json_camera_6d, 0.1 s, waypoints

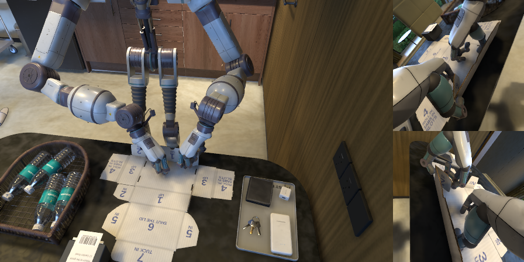R -163 154 1140, 1 73 69, 64 52 -56, 31, tips 24 23 136, 24 93 137, 8 55 93. L -12 122 1129, 12 62 77, 67 -62 40, 28, tips 24 -24 134, 25 -91 135, 9 -54 93. Base. Camera 910, 0 -72 -70
{"right": {"position": [-0.163, 0.154, 1.140], "rotation": [0.769, -0.447, 0.458, 0.639, 0.524, -0.563], "gripper": 0.031, "thumb": [0.024, 0.023, 0.136], "index": [0.024, 0.093, 0.137], "middle": [0.008, 0.055, 0.093]}, "left": {"position": [-0.012, 0.122, 1.129], "rotation": [-0.730, -0.472, 0.494, 0.673, -0.624, 0.397], "gripper": 0.028, "thumb": [0.024, -0.024, 0.134], "index": [0.025, -0.091, 0.135], "middle": [0.009, -0.054, 0.093]}, "base": [0.000, 0.000, 0.000]}

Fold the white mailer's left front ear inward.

{"right": {"position": [-0.164, 0.162, 1.149], "rotation": [0.772, -0.443, 0.457, 0.636, 0.537, -0.554], "gripper": 0.040, "thumb": [0.024, 0.018, 0.138], "index": [0.022, 0.103, 0.140], "middle": [0.008, 0.054, 0.094]}, "left": {"position": [-0.016, 0.122, 1.129], "rotation": [-0.561, -0.580, 0.591, 0.804, -0.551, 0.223], "gripper": 0.027, "thumb": [0.024, -0.025, 0.133], "index": [0.024, -0.091, 0.135], "middle": [0.008, -0.054, 0.093]}, "base": [0.000, 0.000, 0.000]}
